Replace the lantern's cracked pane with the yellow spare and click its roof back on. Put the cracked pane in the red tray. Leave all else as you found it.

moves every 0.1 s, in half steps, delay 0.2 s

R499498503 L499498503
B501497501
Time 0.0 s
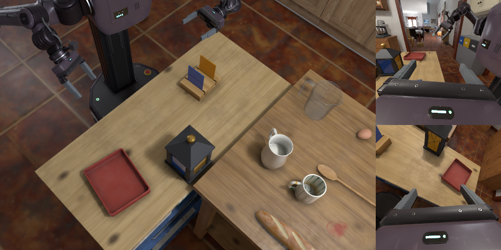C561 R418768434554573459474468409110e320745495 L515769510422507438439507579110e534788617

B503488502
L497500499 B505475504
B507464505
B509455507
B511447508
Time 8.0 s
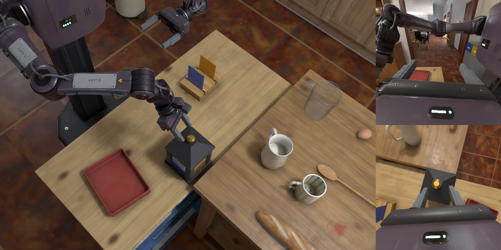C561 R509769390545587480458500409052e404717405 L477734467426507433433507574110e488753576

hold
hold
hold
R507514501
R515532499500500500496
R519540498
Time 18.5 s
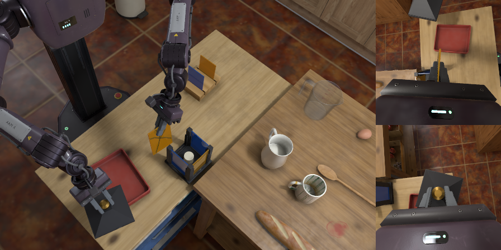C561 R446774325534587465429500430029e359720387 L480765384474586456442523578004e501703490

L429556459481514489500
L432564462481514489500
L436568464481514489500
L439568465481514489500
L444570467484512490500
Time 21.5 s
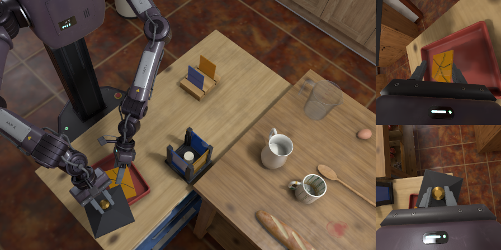C561 R446774325534587465429500430029e359720387 L445817365475574437471556578059e482734475

L493526523
L493512528
L491502531
L489498532
L488496530
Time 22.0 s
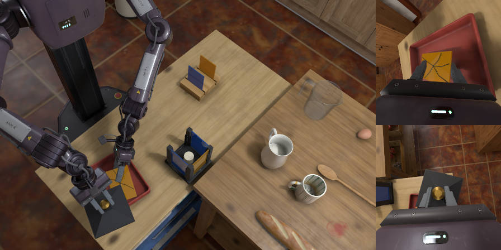C561 R446774325534587465429500430029e359720387 L443824371476574437471556578059e484737478

L494496521
hold
hold
hold
hold
hold
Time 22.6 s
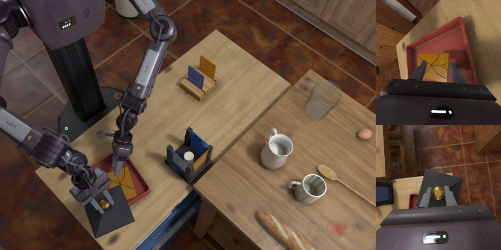C561 R446774325534587465429500430029e359720387 L441824375476574437471556578059e486737480

hold
L503498501
hold
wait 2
L504470518500500500496
L511442532500500500491
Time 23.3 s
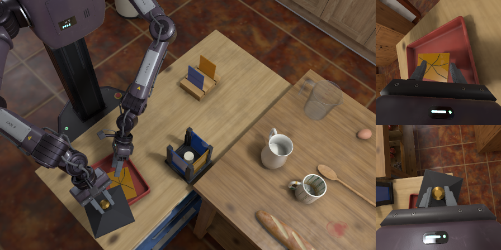C561 R446774325534587465429500430029e359720387 L441824374476574437471556578059e486737480

L525428548499494503500e553470541
L536430560501486506490
L547448566502476508500
L555472567503468512500
L556484570504464513500
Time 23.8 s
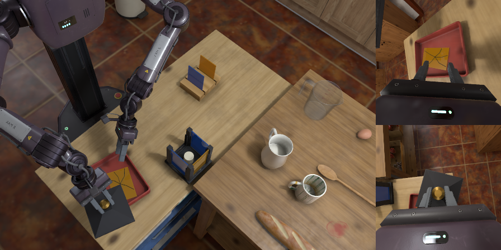C561 R447774325534587465429500430029e359720387 L448808385478573436463555575048e498730489

L556486569503464512500
L557486568505464511500
L558484570505464511496
L558484570503466512500
L556486570503466512495
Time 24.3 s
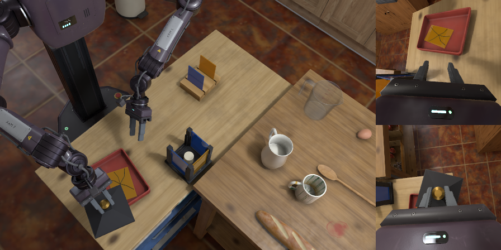C561 R446774325534587465429500430029e359720387 L465803406494575434432545557048e511728513

L556486570503464512500
L556486570503464512500
L557486568503464512500
L556486569503464512497
L556486570504466513500
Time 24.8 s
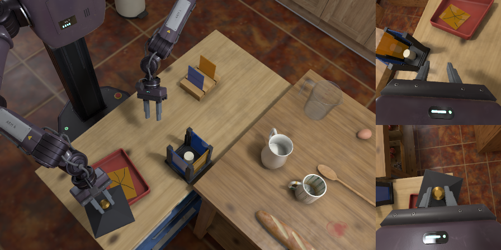C561 R447774325534587465429500430029e359720387 L481800425507577436412535532043e514725533

L556486570504466513500
L556486570505464511500
L555486571505464511497
L555484571503464512500
L555486571503464512500
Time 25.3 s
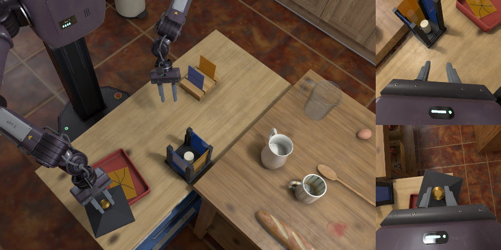C561 R447774326534587465429500430029e359720387 L495796442517580443403524504037e514722548

L555486571503466512500
L555486571505466511500
L554486570505464511500
L554486570503464512496
L555486571503464512500
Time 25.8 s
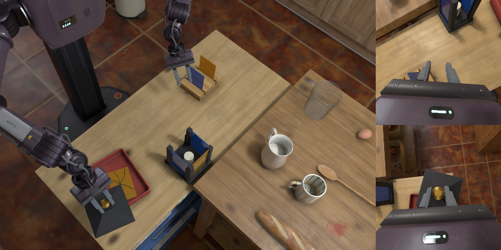C561 R447774326534587465429500430029e359720387 L512792464526585454406512468037e508716568

L553486572505466511495
L553486572505466511500
L553486572504464513496
L552490570503464512500
L546498567505468511500
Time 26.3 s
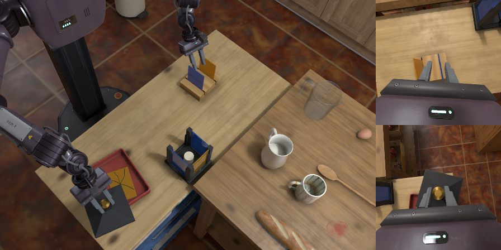C561 R447774326534587465429500430029e359720387 L527789483529590467421503439031e501713580

L533514551503476507500
L521526530502486504500
L509520514501494502500
hold
L496498502
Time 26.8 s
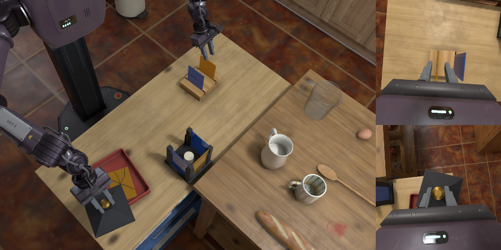C561 R447774326534587465429500430029e359720387 L535792495529592475434500425031e498712583

hold
hold
hold
L497500499
L495500498
hold
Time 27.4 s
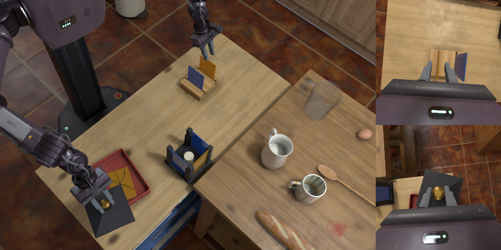C561 R447774326534587465429500430029e359720387 L535792495529592475434500425031e498712583

hold
hold
L500516500
L502534499500500500493
L502542499
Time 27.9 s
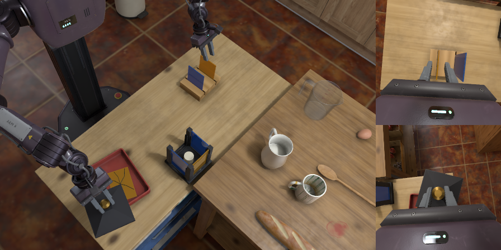C561 R447774326534587465429500430029e359720387 L535794494529592475434500425031e498712583

L501542502500500500487
L498538501
L498530501
L498516501
hold
